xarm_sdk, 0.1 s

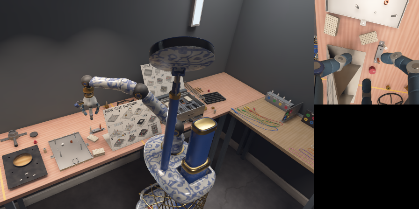R 432 418 222, -1 -1 -100, 95 -30 0, 57, tips 0 -37 146, 32 18 146, -31 18 146. Base. Camera -814 814 1202, 66 -49 -57, -55 -83 8
arm.set_servo_cartesian([431.7, 417.9, 222.2, -179.9, 0.8, 72.6])
arm.set_gripper_position(341)
arm.move_thumb(0.0, -36.7, 146.0)
arm.move_index(31.7, 17.9, 146.4)
arm.move_middle(-31.4, 18.3, 146.4)
base.move(0.0, 0.0, 0.0)

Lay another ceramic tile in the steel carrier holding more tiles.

arm.set_servo_cartesian([438.4, 423.7, 167.9, -180.0, 0.4, 72.8])
arm.set_gripper_position(340)
arm.move_index(31.8, 18.0, 146.3)
arm.move_middle(-31.5, 18.4, 146.4)
base.move(0.0, -0.1, 0.0)
